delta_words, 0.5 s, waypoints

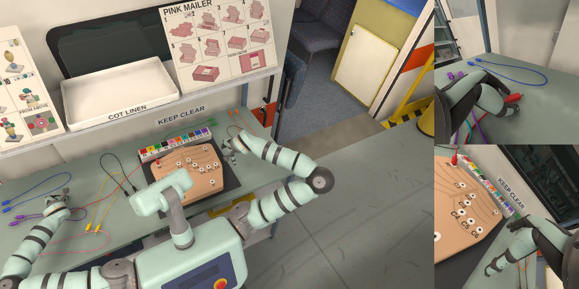R 34 964 756, 0 100 0, -44 0 90, 81, tips 13 -10 103, 18 89 104, 3 90 105. L -694 1084 626, 8 73 68, 99 0 -11, 16, tips 13 -19 104, 13 -59 106, 5 -36 62. Base. Camera 1096, -1 76 65, 100 2 0

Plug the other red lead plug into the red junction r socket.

R right 0 tipaway 0 L down 1 tipaway 0 close 10t500494500i501511500m500500500 B500500501
